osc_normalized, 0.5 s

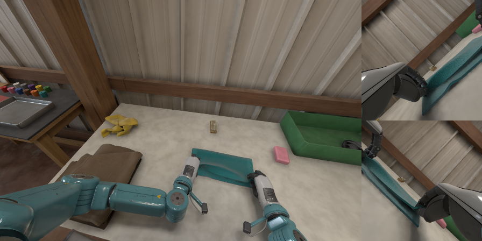R 473 -165 25, 61 11 -79, 78 14 62, 0, tips 15 47 122, 23 56 125, 4 55 124. L 474 67 25, 61 0 -79, -79 0 -61, 0, tips 17 -45 122, 23 -59 126, 5 -53 124. Base. Head 18 42. Camera 144 26 579, 71 23 -67, 31 -95 0

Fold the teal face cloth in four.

[0.017, 0.002, 0.015, 0.000, 0.000, 0.000, 1.00, -0.025, -0.226, 0.110, 0.014, 0.149, 0.068, -0.007, 0.083, 0.036, 0.018, 0.003, 0.016, 0.000, 0.000, 0.000, 0.99, -0.028, 0.228, 0.113, 0.009, -0.145, 0.072, -0.006, -0.093, 0.037, 0.000, 0.000, 0.000, 0.000, 0.000]
